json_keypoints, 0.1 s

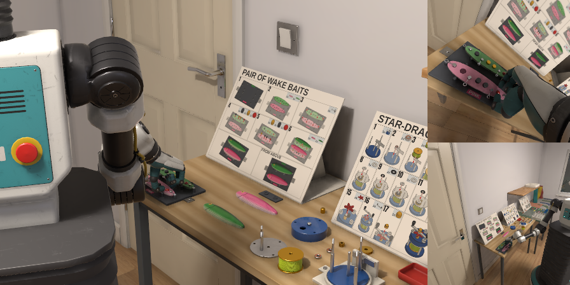R 541 -343 18, 0 0 -100, 41 -91 0, 7, tips 18 31 106, 18 63 108, 7 44 71, -10 40 62, -22 40 57. Base. Camera -1116 -117 837, 91 -19 -38, -22 -98 -2
{"arm": {"points": [541.4, -343.1, 138.0, 535.8, -330.2, 18.1, 547.1, -355.2, 18.0], "thumb": [17.6, 30.8, 106.5], "index": [17.7, 62.8, 108.0], "middle": [6.6, 43.7, 71.2], "ring": [-10.0, 40.1, 62.4], "little": [-22.0, 40.0, 56.8]}, "base": [0.0, 0.0, 0.000]}

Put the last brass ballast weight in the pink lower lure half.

{"arm": {"points": [540.2, -344.7, 147.1, 534.7, -331.8, 27.1, 545.9, -356.8, 27.1], "thumb": [17.6, 31.1, 106.5], "index": [17.4, 62.8, 108.0], "middle": [5.8, 43.8, 72.9], "ring": [-10.1, 39.6, 63.6], "little": [-22.0, 40.0, 58.1]}, "base": [0.1, 0.0, 0.000]}
